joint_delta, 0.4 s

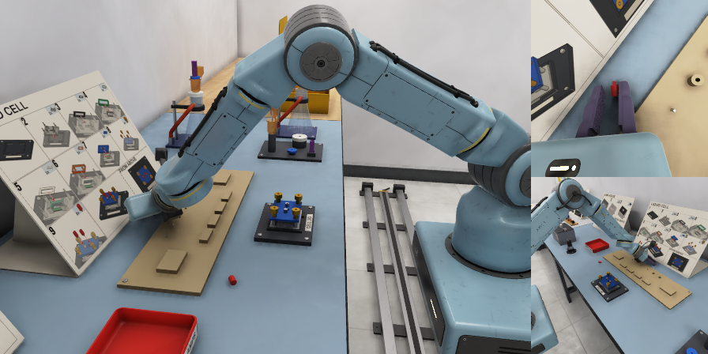R joints -18 56 -19 91 -90 30 -57, 729 -40 14, 54 -55 -63, -71 -71 1, 20. Torso joints 461. Base. Camera 381 765 459, 13 -91 -40, -99 -14 1

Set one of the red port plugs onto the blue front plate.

R501500501500501500498487 B500500500
